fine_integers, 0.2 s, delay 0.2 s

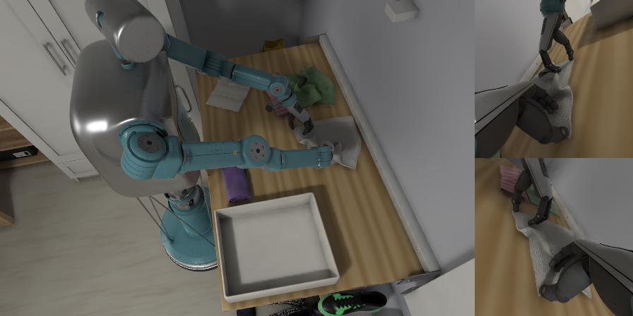R 597 -82 797, -2 4 -100, 69 73 1, 39, tips 15 19 124, 21 74 125, 4 73 125. L 556 89 797, -2 -4 -100, -74 67 -2, 40, tips 15 -19 124, 21 -74 126, 4 -74 125. Base. Camera 252 -715 1915, 2 55 -84, 98 -19 -11
59652,-8240,79708,-11494,-28840,-476,3941,1538,1935,12391,2145,7408,12532,393,7343,12502,55611,8927,79715,12636,-28380,523,3976,1524,-1944,12422,2074,-7441,12552,381,-7399,12507,0,0,0

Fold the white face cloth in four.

59472,-8307,79409,-11478,-28817,-480,4074,1536,1922,12494,2043,7493,12529,382,7456,12555,55617,8920,79317,12622,-28365,486,4103,1518,-1906,12420,2173,-7429,12550,372,-7432,12536,-7,-2,0
